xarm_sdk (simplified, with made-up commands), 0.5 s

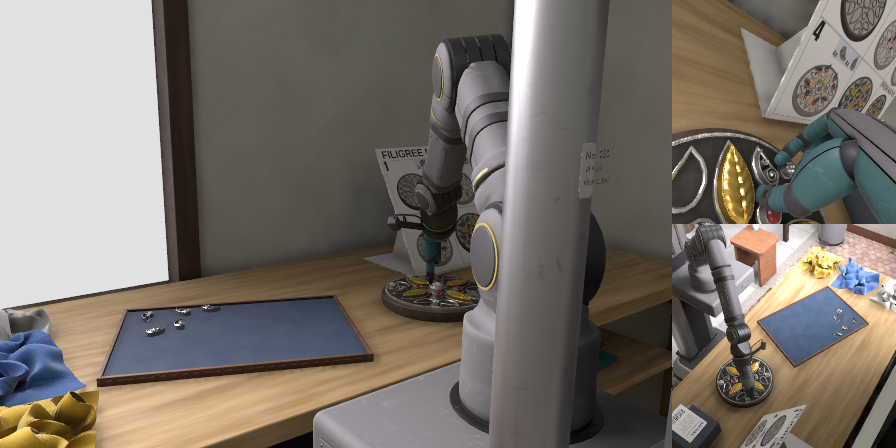R 523 -314 38, 4 -3 -100, 68 -74 5, 14, tips 13 20 104, 13 57 105, 6 37 59. Base. Camera -282 471 373, 80 -56 -21, -57 -82 0
arm.set_servo_cartesian([523.3, -314.3, 38.0, 177.3, -0.5, 42.6])
arm.set_gripper_position(151)
arm.move_thumb(12.8, 19.8, 104.4)
arm.move_index(12.9, 56.7, 105.3)
arm.move_middle(5.8, 36.7, 59.1)
base.move(0.0, 0.0, 0.0)

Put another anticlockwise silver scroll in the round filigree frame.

arm.set_servo_cartesian([542.5, -251.4, 70.2, 177.4, -3.0, 38.1])
arm.set_gripper_position(148)
arm.move_thumb(12.6, 20.0, 104.5)
arm.move_index(12.9, 57.7, 105.4)
arm.move_middle(5.8, 36.7, 61.1)
base.move(0.1, -0.1, 0.0)
